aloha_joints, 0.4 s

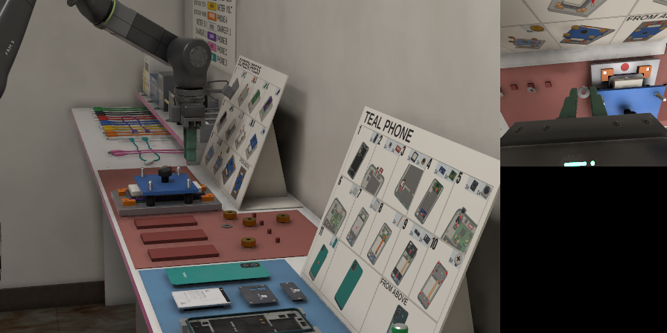R joints -20 41 77 0 62 21, 588 128 88, 0 0 -100, -1 -100 0, 21. Torso joints 354. Base. Camera 207 -1673 498, 27 93 -23, 96 -28 1
[-0.355, 0.721, 1.347, 0.006, 1.074, 0.367, 0.19, 0.354, 0.000, 0.000, 0.000]

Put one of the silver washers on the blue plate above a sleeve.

[-0.194, 0.656, 1.434, 0.001, 1.052, 0.208, 0.00, 0.354, 0.000, 0.000, 0.000]
